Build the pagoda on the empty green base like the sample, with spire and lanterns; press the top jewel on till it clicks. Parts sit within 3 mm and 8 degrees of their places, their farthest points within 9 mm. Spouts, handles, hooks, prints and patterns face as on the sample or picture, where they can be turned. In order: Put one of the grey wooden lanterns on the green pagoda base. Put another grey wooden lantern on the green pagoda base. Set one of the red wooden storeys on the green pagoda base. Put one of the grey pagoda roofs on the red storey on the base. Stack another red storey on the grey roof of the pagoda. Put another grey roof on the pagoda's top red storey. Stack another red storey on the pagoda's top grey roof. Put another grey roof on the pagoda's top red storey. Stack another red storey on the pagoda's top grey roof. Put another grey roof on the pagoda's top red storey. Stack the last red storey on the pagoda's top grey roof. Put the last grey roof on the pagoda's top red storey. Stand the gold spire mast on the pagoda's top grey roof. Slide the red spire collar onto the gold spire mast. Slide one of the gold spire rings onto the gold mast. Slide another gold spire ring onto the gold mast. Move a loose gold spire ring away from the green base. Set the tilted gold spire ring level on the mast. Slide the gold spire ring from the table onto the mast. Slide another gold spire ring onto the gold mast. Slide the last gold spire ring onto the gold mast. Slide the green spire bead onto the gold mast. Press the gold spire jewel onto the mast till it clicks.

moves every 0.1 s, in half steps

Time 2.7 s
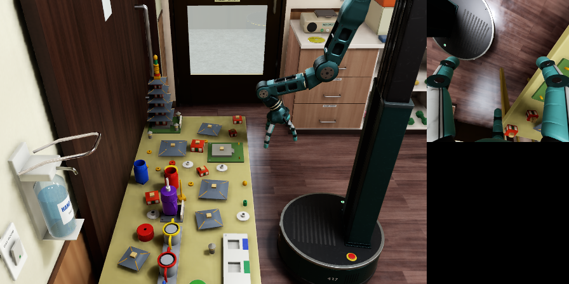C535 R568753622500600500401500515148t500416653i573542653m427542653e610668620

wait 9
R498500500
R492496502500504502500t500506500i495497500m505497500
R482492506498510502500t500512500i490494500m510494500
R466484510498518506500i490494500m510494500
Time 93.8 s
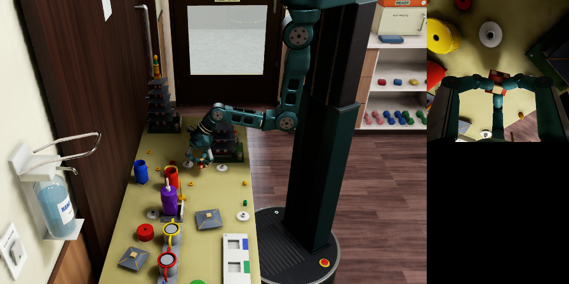C535 R485754582500600500598500519018t500484636i515509636m485509636e568700579

R510398517501508498500
R517402530500512500500
R525408544500516500500
R531414553501518498500
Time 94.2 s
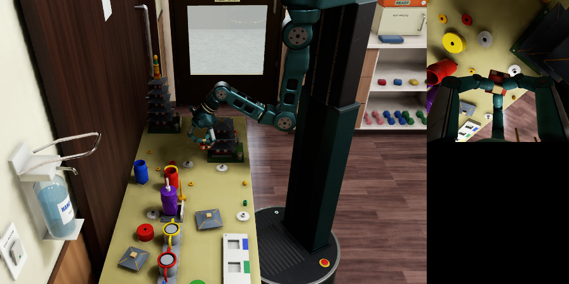C535 R488732588499600500599501510018t500484636i515509636m485509636e566700579

R533420559500520497500
R535426566500522497500
R538438573501524498500
R543452579501524498500
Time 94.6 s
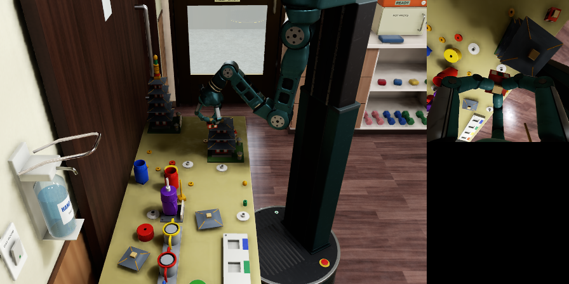C535 R496716602500600500600500494018t500484636i515509636m485509636e562700582

R543474579501526498500
R541502573501526498500
R533520557501520498500
R521528533500514500500
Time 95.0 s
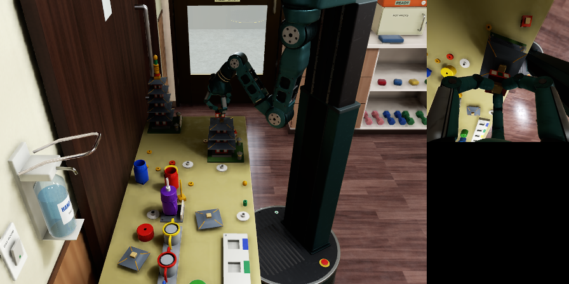C535 R505715617500600500597500477018t500484636i515509636m485509636e563700583

R508522513500508500500
R502510504503504500500
hold
hold
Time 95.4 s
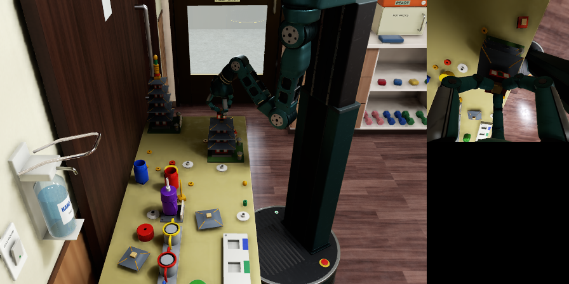C535 R506718619500600500596500473018t500484636i515509636m485509636e565700582

R499508502
R499516502499498502500
R500518500
R502516501
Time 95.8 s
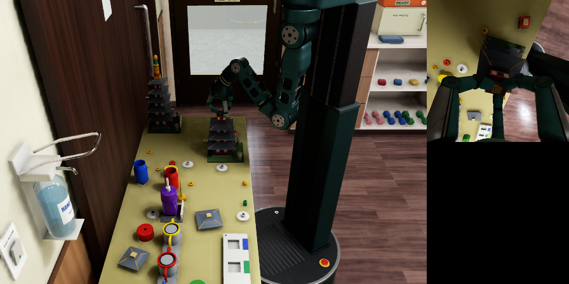C535 R506721619500600500596500474018t500484636i515509636m485509636e566700581

R500514500499500502500
R500514500
R500516500
R500516500
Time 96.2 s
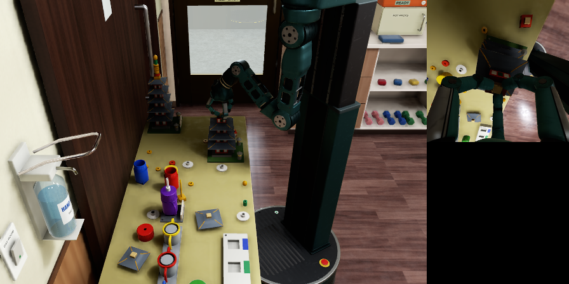C535 R506723619499600499596501473018t500484636i515509636m485509636e568700580

R500516500
R500514500
R500512500
hold
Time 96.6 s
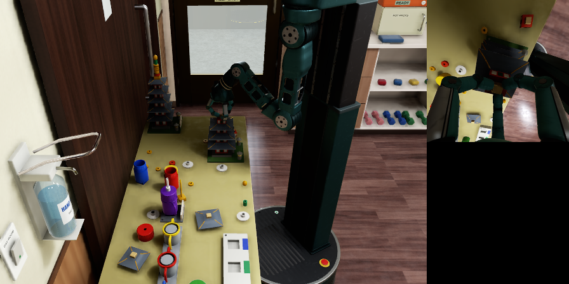C535 R506725619498600500596502473018t500484636i515509636m485509636e568700579

hold
R500504500t500508495i488493492m513493491
R500496500t500500501i499500500m501500500
Rt500499500i501500500m499500500
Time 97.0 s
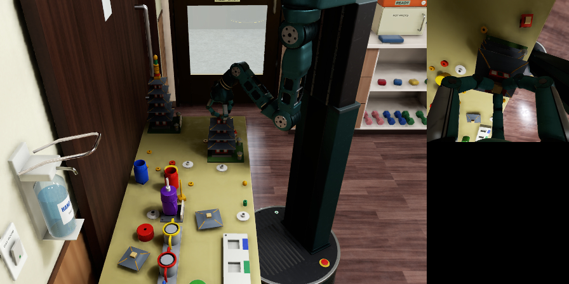C535 R506724619499600499596501474018t500483636i515509636m485509637e568701579

R500494500t500498500i501501500m498501500
R500482497500498500500t500497499i502501499
R498470493500494500500t500497499i502501499m498501499
R495460474500488500500t500494500i505503500m496502500
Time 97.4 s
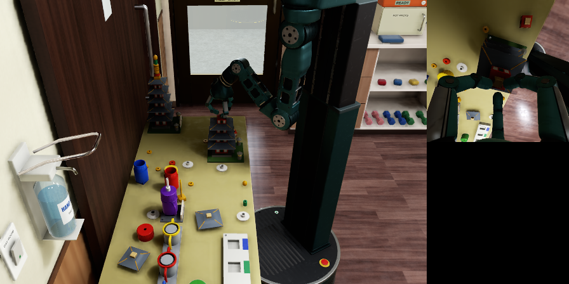C535 R506720618499600499597501477024t500480636i517510636m483510636e567700581

R491458448501480498500
R486470425501472498500
R483490405498466499500m498501500
R482514397498464499500
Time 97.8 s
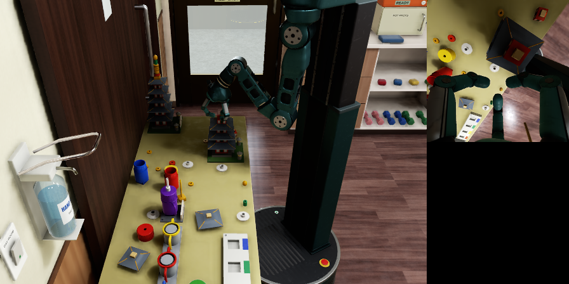C535 R502715600500600500600500498032t500476636i521512636m479512636e566700580

R483532395498462499500
R485542396498464499500
R485544399499466502500
R486546398499466502500
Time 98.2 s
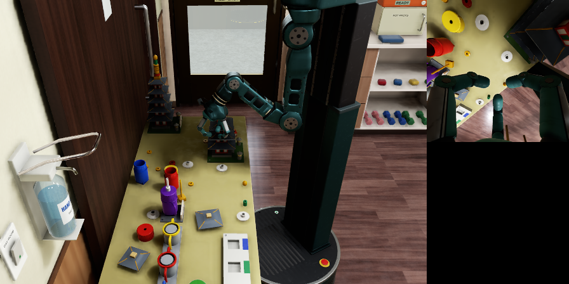C535 R499724578500600501597499525032t500475636i521512636m479512636e572700578

R489546397497468500500
R488546396497468500500
R488546396497468500500
R488544396499468502500
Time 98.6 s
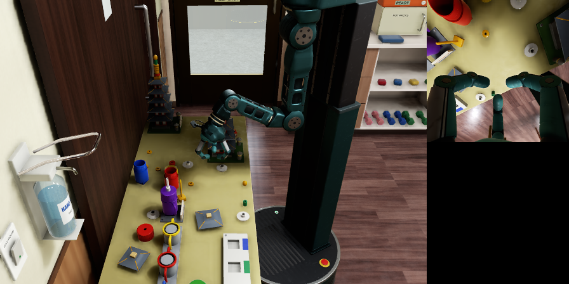C535 R497732559501600501589499545033t500475636i521512636m479512636e572700579

R489544397499468502500
R489544397497468500500
R489544397497470500500
R489546397497470500500
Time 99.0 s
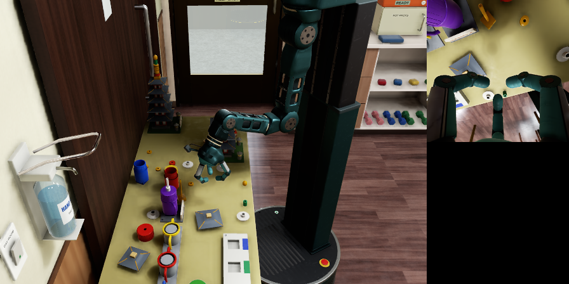C535 R495743533500600501574499567033t500475636i521512636m479512636e565700576

R488548399497470500500
R489548404497472500500
R492544417499474502500
R494536441499482502500
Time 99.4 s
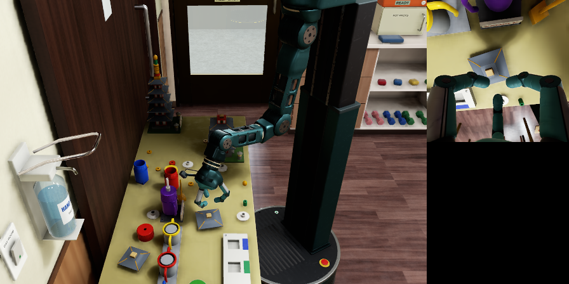C535 R493752514500600501559499580033t500475636i521512636m479512636e557699569

R495528466498490499500
R498516486
hold
hold
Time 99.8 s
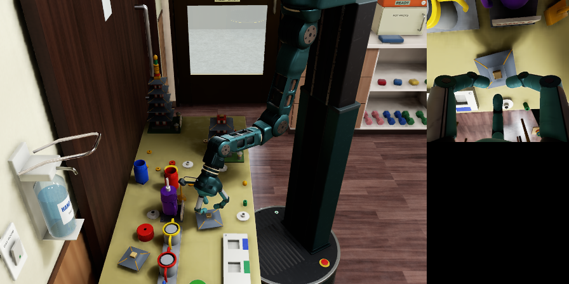C535 R493755511501600501557499582033t500475636i521512636m479512636e554698566

R499500502
hold
hold
R498512499499500502500
R498524499
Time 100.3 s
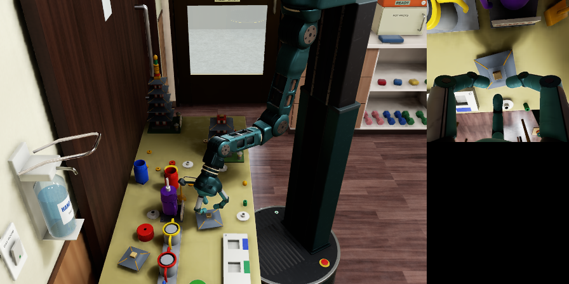C535 R492755511500600500557500582033t500475636i521512636m479512636e554698567

R500534500
R500536500t500503500i498499500m502499500
R500534500t500506500i496498500m504498500
R500528500
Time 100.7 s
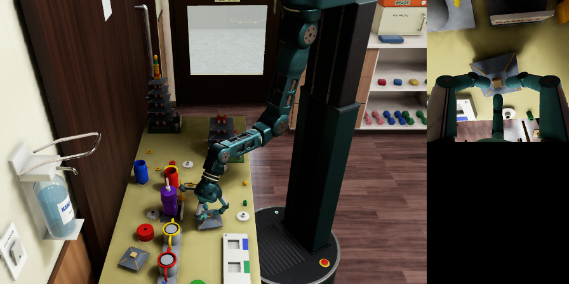C535 R492764511500600500557500582029t500478636i520511636m480511636e554698566

R500520500i496498500m504498500
R500512500t500503500i496498500m504498500
R500506500t500498500i496498500m504498500
Ri496498500m504498500
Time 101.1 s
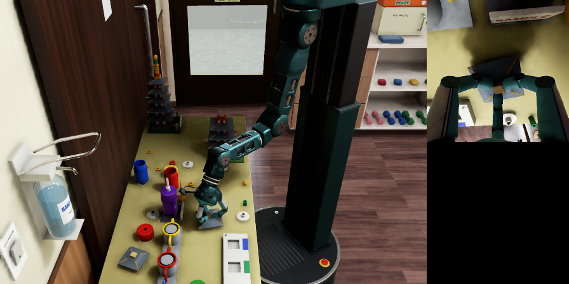C535 R492766511500600500557500582020t500481636i516509636m484509637e554698566

Rt500502499i496498498m504498498
Rt500510494i488493490m512493490
Rt500517489i481489482m519489482
R500498500t500517488i479488480m521488480
R499488504i479488481
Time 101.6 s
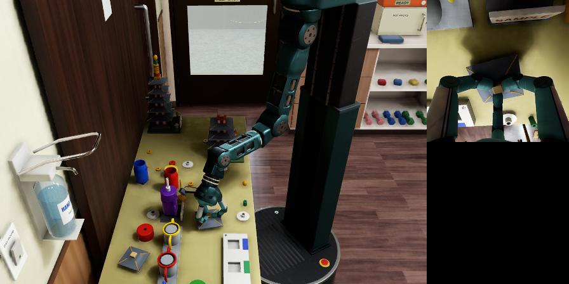C535 R492767511500600500557500582017t500482635i514508636m486508636e554698566

R497478510500502500500
R495468531500506500500m521488481
R492460554500510500500
R488452576500512500500
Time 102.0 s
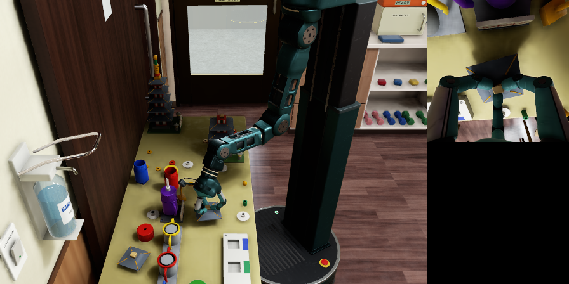C535 R491760518500600500561500580017t500482635i514508636m486508636e556699570

R486448589500514500500
R487448595500516500500
R486450596502516501500
R486450596503516500500
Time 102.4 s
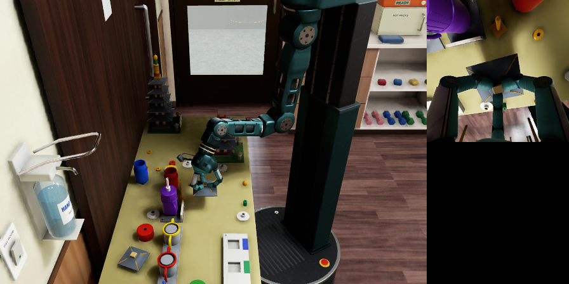C535 R488749538499600499569501572017t500482635i514508636m486508636e562700575

R484452598501516498500
R483452597501518498500
R484452598503518500500
R483452600503516500500
